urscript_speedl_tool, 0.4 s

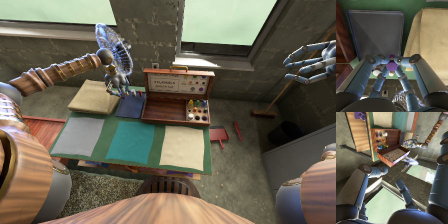R 538 386 469, -80 56 22, -28 -67 69, 40, tips 0 -30 179, 146 0 157, 0 30 179, -146 0 157. L -325 698 598, 0 100 0, -76 0 -65, 26, tips 0 22 179, 22 0 179, 0 -24 179, -24 0 179. Camera 1629, 0 85 53, 100 0 0

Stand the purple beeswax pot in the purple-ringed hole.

speedl(in_tool([0.000, 0.000, 0.000, 0.00, 0.00, 0.00]), a=5) # right
rq_move(202) # right
set_thumb([0.000, 0.000, 0.000]) # right
set_index([0.000, 0.000, 0.000]) # right
set_middle([0.000, 0.000, 0.000]) # right
set_ring([0.000, 0.000, 0.000]) # right
speedl(in_tool([0.057, -0.017, -0.089, 0.00, 0.00, 0.00]), a=5) # left
rq_move(239) # left
set_thumb([0.000, 0.000, 0.000]) # left
set_index([0.000, 0.000, 0.000]) # left
set_middle([0.000, 0.000, 0.000]) # left
set_ring([0.000, 0.000, 0.000]) # left
